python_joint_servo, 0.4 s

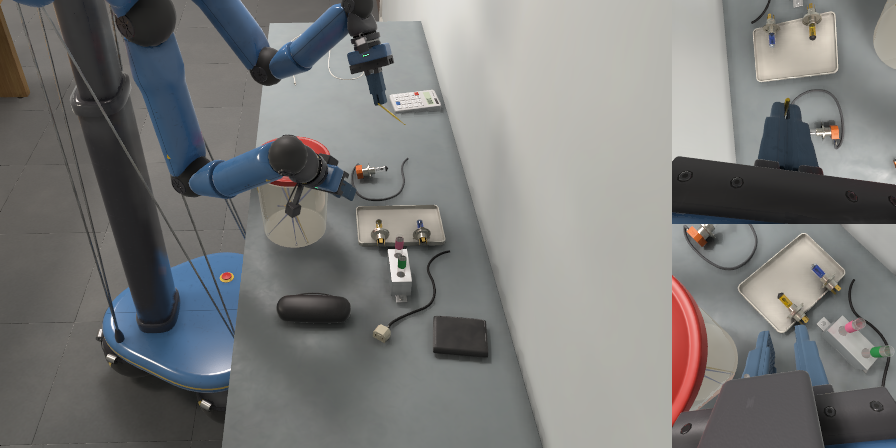R joints 36 2 125 43 -109 -72, 459 -311 190, 50 43 -75, 79 -58 19, 23. L joints -24 31 106 20 -111 106, 555 -67 275, 23 -44 -87, -90 24 -36, 3. Torso joints 693. Base. Camera 403 -1454 1096, 2 75 -66, 100 -4 0
right.servo_j([0.623, 0.041, 2.177, 0.747, -1.901, -1.258])
right.gripper.move(0.023)
left.servo_j([-0.410, 0.533, 1.851, 0.344, -1.942, 1.844])
left.gripper.move(0.003)
torso.move(0.693)
base.move(0.000, 0.000, 0.000)

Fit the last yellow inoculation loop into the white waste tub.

left.servo_j([-0.459, 0.565, 1.985, 0.607, -1.956, 2.126])
left.gripper.move(0.000)
